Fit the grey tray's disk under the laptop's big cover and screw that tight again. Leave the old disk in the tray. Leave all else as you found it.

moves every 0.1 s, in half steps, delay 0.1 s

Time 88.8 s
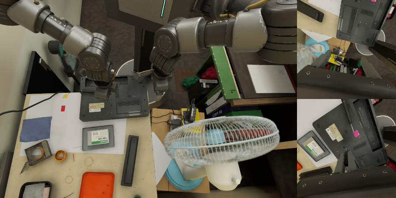C567 R475668325500600500514500599010e424569344 L526651329500600500488500599092e572544310

R497512499501478502500
R498512501500478500500
R498512501500480500500
R498512501500480500500
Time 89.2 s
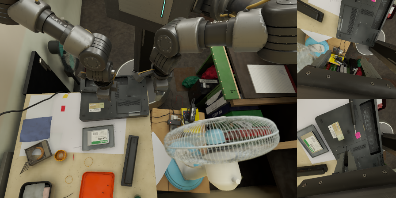C567 R475668325500600500497500600010e425569344 L526651329500600500488500599092e572544310

R497512499500478500500
R497512499500478500500
R497512499500478500500
R498512501501478502500
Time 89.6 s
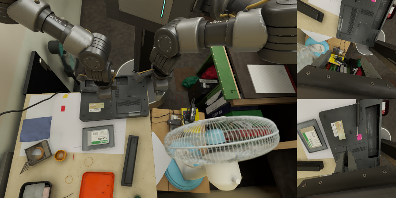C567 R475668325500600500483500598010e425568345 L526651329500600500488500599092e572544310

R498512501501480502500
R498512501500488500500
R497512499500494500500
Re504500498
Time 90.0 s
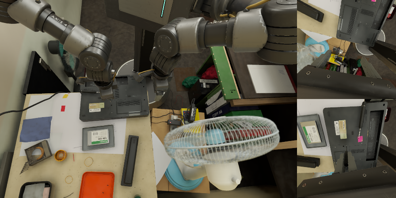C567 R475668325500600500472500596010e425568345 L526651329500600500488500599092e572544310

hold
hold
hold
R500508500500456500500
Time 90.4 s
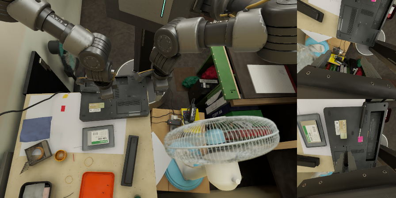C567 R475668325500600500471500596010e426567345 L526651329500600500488500599092e572544310

R500506500500410500500
R499504498500384500500e516480502
R499504498500382500500
R500504500498382501500
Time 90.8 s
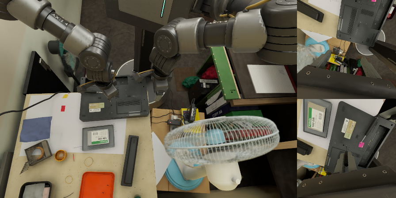C567 R475668325500600501422500563010e428563345 L526651329500600500488500599092e572544310

R500504500498382501500
R500504500500382500500e519480503
R499504498500380500500
R500504500500380500500
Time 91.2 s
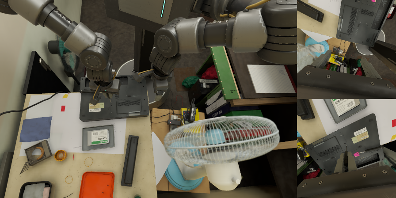C567 R475668325500600501401500487010e431559346 L526651329500600500488500599092e572544310

R500504500499380498500
R500504500499382498500e504498500
R500504500500380500500
R500504500500380500500e501504497
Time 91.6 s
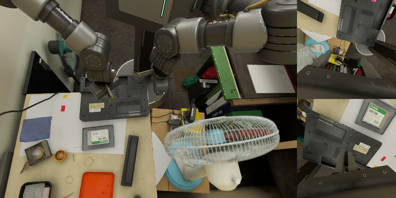C567 R475668325500600500442500418010e433557346 L526651329500600500488500599092e572544310

R500504500500380500500
R500504500499380498500
R500504500500388500500e495508498
R500504500500426500500
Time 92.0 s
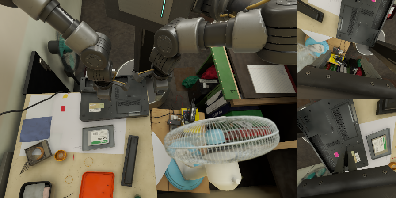C567 R475668325500600500520500402010e433557346 L526651329500600500488500599092e572544310

R500504500500468500500
hold
hold
R500498500
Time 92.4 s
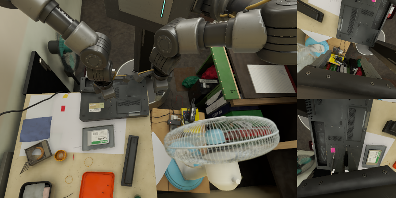C567 R475668325500600500542500409010e433558346 L526651329500600500488500599092e572544310

R502492499500508500500
R502492499500550500500
R500496500500596500500
R500500500500622500500
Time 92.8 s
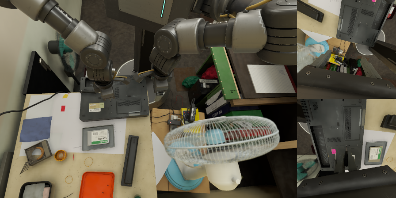C567 R475667325500600500511500401010e431559346 L526651328500600500488500599092e572544310

R500500500500628500500
R500500500500630500500
R500500500500628500500e486520498
R500500500500628500500
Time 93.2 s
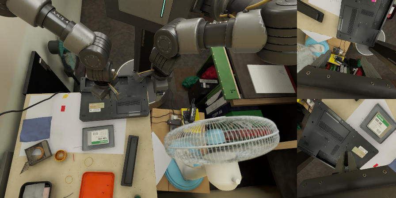C567 R475667325500600500437500422010e428563345 L526651328500600500488500599092e572544310

R501500502498628501500
R500500500498628501500
R500502500500628500500e490520498
R500500500500628500500
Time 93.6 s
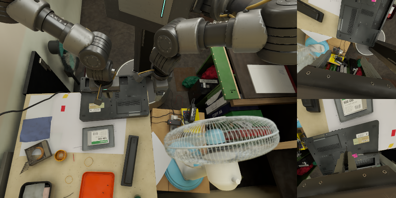C567 R475667325500600500401500511010e425568345 L526651328500600500488500599092e572544310

R501500502500630500500
R498500501500628500500
R498500501500630500500e490522498
R500500500500630500500
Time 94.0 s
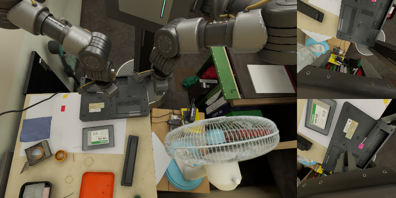C567 R475667325500600500437500578010e423572344 L526651328500600500488500599092e572544310

R500500500500628500500e502500499
R501500502500630500500e504494500
R501498502500628500500
R501500502500630500500e504494500
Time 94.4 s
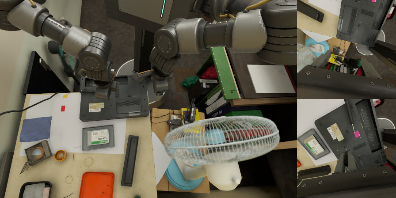C567 R475667325500600500522500597010e423573344 L526651328500600500488500599092e572544310

R498502501500628500500
R500502500500630500500e497506499
R500504500500620500500
R500506500500578500500
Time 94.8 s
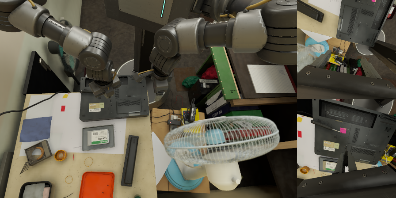C567 R475667325500600500590500544010e422574344 L526651328500600500488500599092e572544310

R500508500500534500500
hold
hold
hold
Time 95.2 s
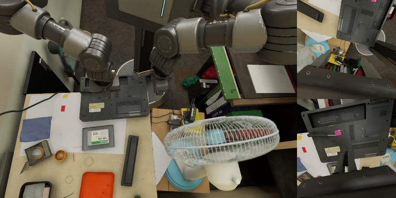C567 R475668325500600500598500520010e422576344 L526651329500600500488500599092e572544310

hold
R500504500500448500500
R498504501500398500500e505482502
R498506501500372500500
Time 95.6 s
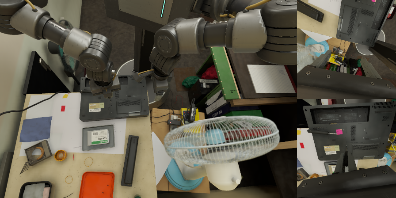C567 R475668325500600500586500551010e422575344 L526651329500600500488500599092e572544310

R498506501500372500500
R500504500501368502500e515478500
R500506500501368502500
R499506498500368500500
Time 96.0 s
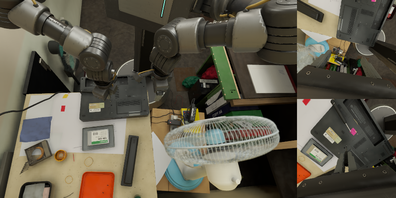C567 R475668325500600500515500599010e424570344 L526651329500600500488500599092e572544310

R497504499500368500500e510480502
R497504499500370500500
R500506500500368500500e521474502
R500504500500370500500
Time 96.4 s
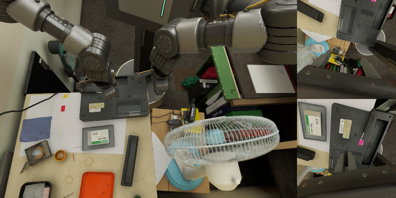C567 R475668325500600500432500574010e426566345 L526651329500600500488500599092e572544310

R500504500498368501500
R500506500498368501500
R499504498500368500500e521478502
R499504498500370500500
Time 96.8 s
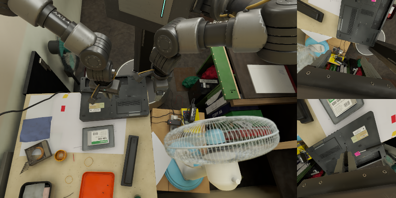C567 R475668325500600500400500492010e430561345 L526651329500600500488500599092e572544310

R500506500500370500500
R500506500498370501500e521478504
R500504500499370498500e510490502
R500506500500368500500
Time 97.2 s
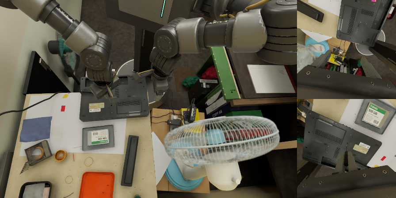C567 R475668325500600500443500418010e433557346 L526651329500600500488500599092e572544310

R500506500500368500500e502502499
R500506500500370500500e495508498
R500506500502378499500
R500506500502420499500
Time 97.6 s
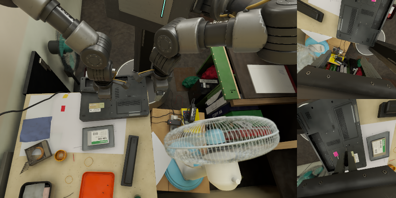C567 R475668325499600500528500404010e433557346 L526651329500600500488500599092e572544310

R500506500502464499500
hold
hold
R500500500
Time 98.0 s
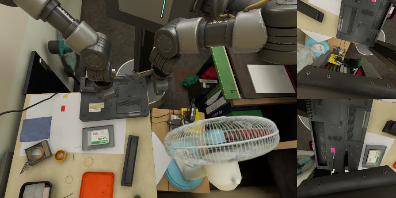C567 R475668325499600500542500409010e434556346 L526651329500600500488500599092e572544310

R500494500499508498500
R502492499499550498500
R501494502500596500500
R501500502500622500500
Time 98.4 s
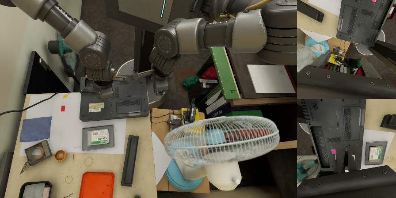C567 R475667325500600500511500401010e432558346 L526651328500600500488500599092e572544310

R500500500500628500500e485520496
R499500498500628500500
R499500498500626500500
R500500500501628502500
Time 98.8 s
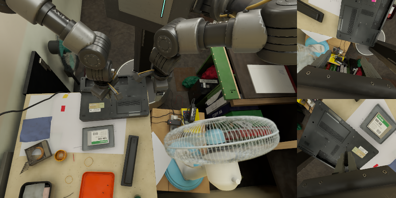C567 R475667325501600500430501429010e428562345 L526651328500600500488500599092e572544310

R500500500501630502500e494518496
R501500502500630500500
R500500500498628501500
R500500500500628500500
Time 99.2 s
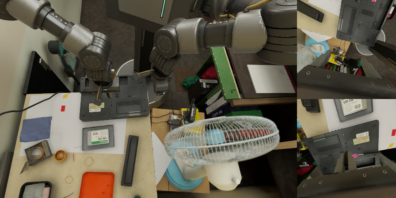C567 R475667325500600500401500511010e425566345 L526651328500600500488500599092e572544310

R498500501500628500500e492520497
R498500501500628500500
R501500502501630502500
R501500502500630500500
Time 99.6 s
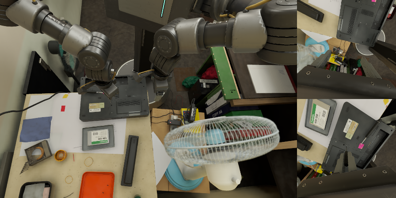C567 R475667325500600500447500584010e423571344 L526651328500600500488500599092e572544310

R500500500500630500500e495520498
R498500501500630500500e496508500
R500500500500630500500e504494500
R501500502500628500500
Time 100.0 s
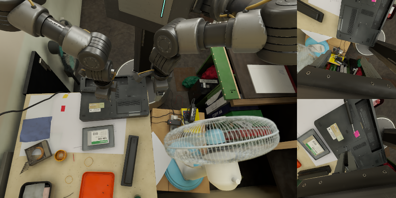C567 R475667325500600500523500597010e422573344 L526651328500600500488500599092e572544310

R503500501500628500500e502502499
R500502500500628500500e502498499
R500504500500618500500
R500506500500578500500e497508499
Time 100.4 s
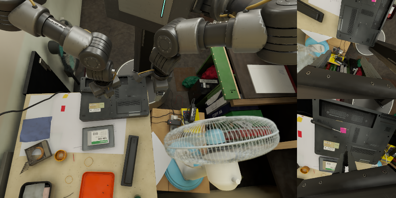C567 R475667325500600500590500543010e423573344 L526651328500600500488500599092e572544310

R498508501500532500500
R498506501500506500500
hold
hold
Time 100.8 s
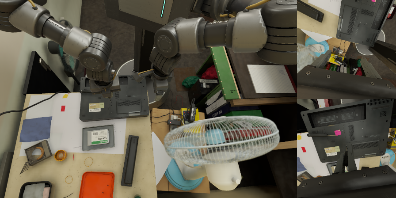C567 R475668325500600500598500520010e422574344 L526651329500600500488500599092e572544310

R498506501500450500500
R498508501500400500500e507486501
R497508499500372500500e512478501
R498508501501368502500
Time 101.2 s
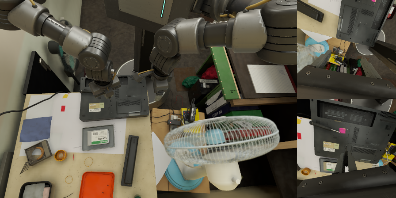C567 R475668325501600500573500568010e423571344 L526651329500600500488500599092e572544310

R497508499501370502500
R500506500501370502500
R499506498500368500500e512482501
R500506500500368500500
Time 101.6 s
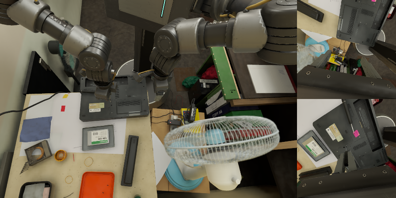C567 R475668325500600500493500600010e425567345 L526651329500600500488500599092e572544310

R500506500500370500500e516478502
R500506500500370500500
R499506498500370500500
R500506500500370500500e519478503
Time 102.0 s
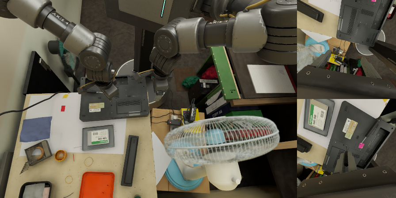C567 R475668325500600501417500556010e428563345 L526651329500600500488500599092e572544310

R500506500500370500500
R500506500498372501500
R500506500500370500500e521480502
R499506498500370500500
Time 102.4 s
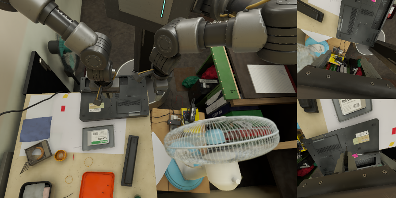C567 R475668325500600500402500481010e431559346 L526651329500600500488500599092e572544310

R499506498500370500500e504498500
R500506500499370498500
R500506500499372498500e497506499
R500506500499372498500
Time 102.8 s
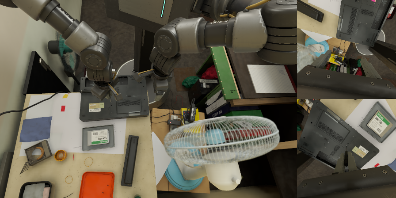C567 R475668325500600500464500407010e433557346 L526651329500600500488500599092e572544310

R500506500500370500500e504500498
R502506499500378500500e497508497
R502506499500420500500
R500506500500466500500
